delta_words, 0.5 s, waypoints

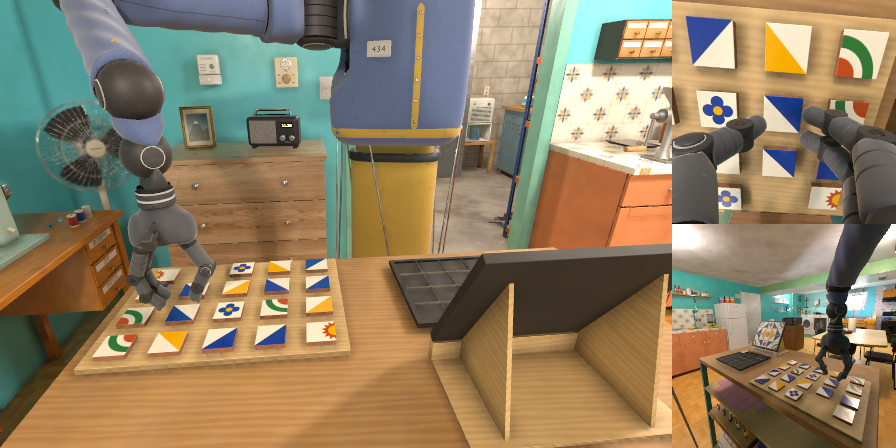R -306 380 577, 1 100 -1, -100 0 -9, 38, tips 0 -31 176, 15 29 178, -15 29 178. Camera 1296, -1 39 92, 100 2 0

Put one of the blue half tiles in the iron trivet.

R down 23 away 1 open 1t500500500i500500500m500499500
